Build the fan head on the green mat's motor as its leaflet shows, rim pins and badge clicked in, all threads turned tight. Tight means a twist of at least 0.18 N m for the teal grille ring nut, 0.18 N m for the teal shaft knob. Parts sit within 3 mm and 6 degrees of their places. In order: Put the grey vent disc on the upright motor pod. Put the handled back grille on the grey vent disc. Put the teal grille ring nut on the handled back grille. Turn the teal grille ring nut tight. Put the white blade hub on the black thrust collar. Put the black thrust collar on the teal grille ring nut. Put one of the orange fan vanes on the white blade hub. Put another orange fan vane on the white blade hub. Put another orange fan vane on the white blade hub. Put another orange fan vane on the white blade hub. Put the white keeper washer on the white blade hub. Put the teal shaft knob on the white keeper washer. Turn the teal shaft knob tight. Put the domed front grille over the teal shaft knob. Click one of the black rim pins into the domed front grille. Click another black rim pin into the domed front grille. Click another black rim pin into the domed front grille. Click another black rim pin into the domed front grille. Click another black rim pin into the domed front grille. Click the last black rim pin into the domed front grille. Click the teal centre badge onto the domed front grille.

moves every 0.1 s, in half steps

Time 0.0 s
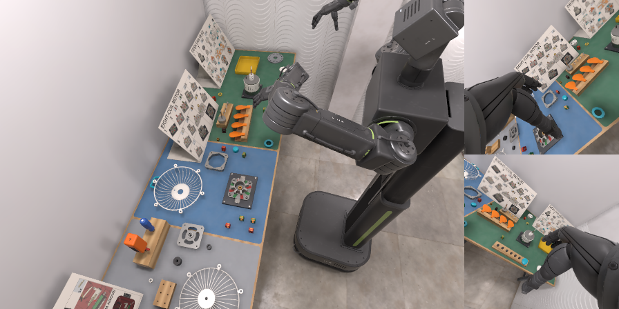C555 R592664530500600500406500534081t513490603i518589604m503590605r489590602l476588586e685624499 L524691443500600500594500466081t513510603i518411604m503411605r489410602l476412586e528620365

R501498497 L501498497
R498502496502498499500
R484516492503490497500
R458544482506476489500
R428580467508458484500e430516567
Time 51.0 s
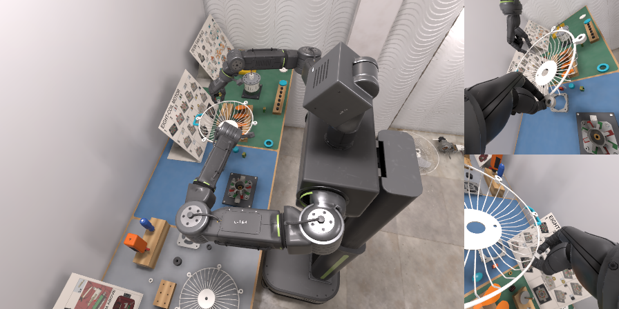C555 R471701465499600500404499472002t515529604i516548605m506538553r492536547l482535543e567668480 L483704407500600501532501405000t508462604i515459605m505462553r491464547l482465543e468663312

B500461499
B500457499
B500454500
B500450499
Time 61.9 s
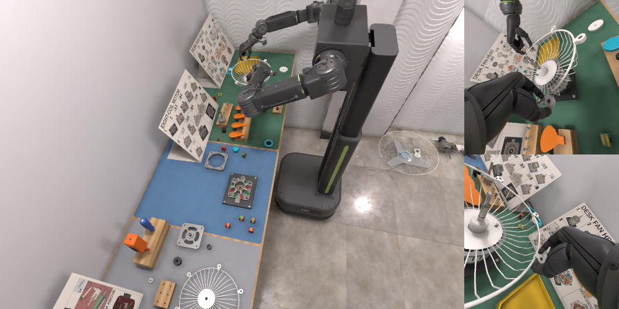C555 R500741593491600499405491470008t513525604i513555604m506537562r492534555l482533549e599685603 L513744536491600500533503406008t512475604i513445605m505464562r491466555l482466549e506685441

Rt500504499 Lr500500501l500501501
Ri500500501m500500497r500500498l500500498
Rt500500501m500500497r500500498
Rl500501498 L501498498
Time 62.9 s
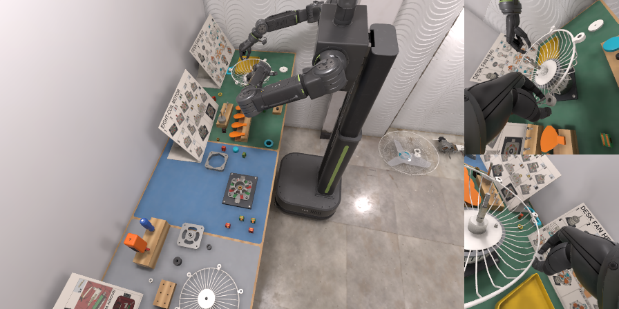C555 R500741594491600499405491470005t513527604i513553605m506537558r491534552l482533547e599685604 L513744536491600500533503406008t512475604i513445605m505463562r491466555l482467550e506685441

R500454506 L501482498
R501442502m500500502 L501466498e489474503
R502442499t500496500i500503500r500500501l500500501 L503450497e486468502
R501456498t500493500i500506500m499500502r500500502l500500502 L503446497
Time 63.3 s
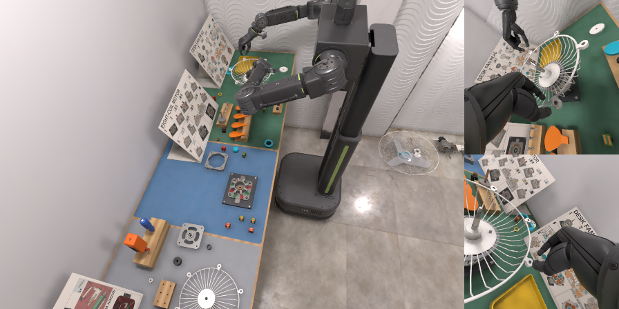C555 R500732595491600499405491470006t513526604i513554605m506536560r491534553l482533548e599681605 L513738536491600500533503406008t512475604i513445605m505463562r491466555l482467550e505682441

R501474498m499500502 L501450498
Rr500500502 L501464498
hold
Rm500500501 L501490498
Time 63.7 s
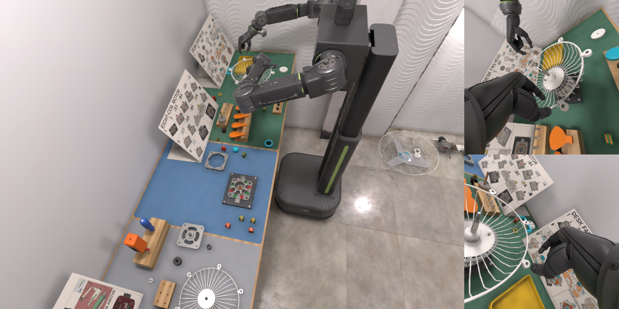C555 R500730595491600499405491470013t513521604i513558605m505536562r491534556l482533550e600680606 L513733536491600500533503406008t512475604i513445605m505463562r491466555l482467550e503679441

hold
hold
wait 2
Rt500496501i500505501m500500503
Rt500487502i501512502m499504518
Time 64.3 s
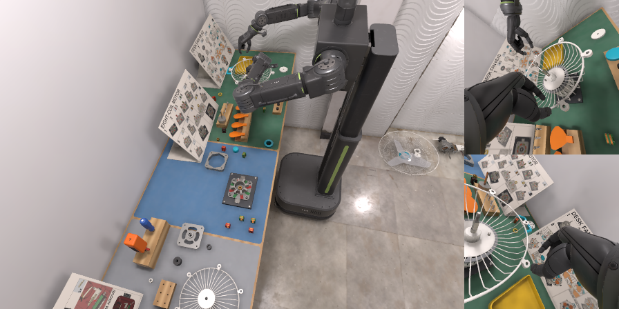C555 R500730595491600499405491470016t513519604i513560606m505536564r491534556l482533550e600680606 L513732536491600500533503406008t512475604i513445605m505463562r491466555l482467550e503679441

Rt500479502i502523501m499523537
Rt500473498i505523499m499544538
Rt500480497i505518497m501545525
Rt500488497i505510497m501531507
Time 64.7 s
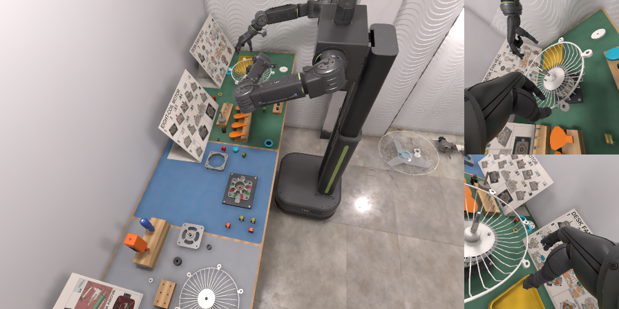C555 R500730595491600499405491470076t513493604i518584606m504578606r491534556l482533550e600680606 L513732536491600500533503406008t512475604i513445605m505463562r491466555l482467550e503679441

Rm501517500
hold
hold
hold
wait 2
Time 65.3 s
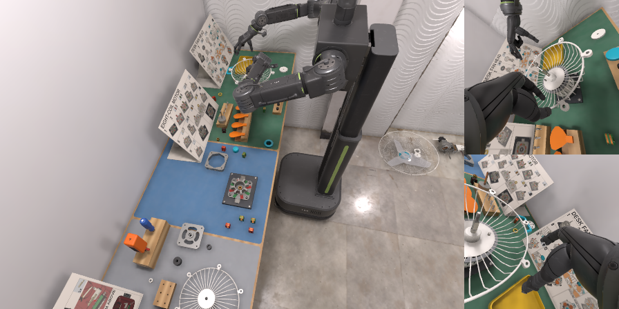C555 R500730595491600499405491470081t512490603i520586605m505589605r491534556l482533550e600680606 L513732536491600500533503406008t512475604i513445605m505463562r491466555l482467550e503679441

R506494477500496500500t500509501i500497500m500495500 L500482494
R511492453500492500500t500510501i500492500m500489500 L498462486
R518490420501484498500i500492500m500488500 L498432478
R522488393501478498500t500506500m500494500 L495410470e480444477
